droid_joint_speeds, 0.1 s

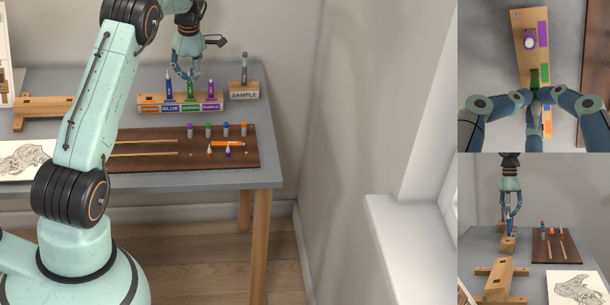R joints -6 42 68 -1 61 -166, 600 67 918, 0 1 -100, -99 13 0, 8, tips 0 -10 145, 11 6 146, -11 7 146. Torso joints 250. Base. Camera -658 -606 2015, 65 29 -70, 41 -91 1

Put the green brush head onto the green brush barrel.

[0.00, 0.03, 0.00, 0.00, -0.03, 0.00, 0.94, 0.000, 0.000, 0.000, 0.000, 0.000, 0.000, 0.000, 0.000, 0.000, 0.000, 0.000, 0.000, 0.00]
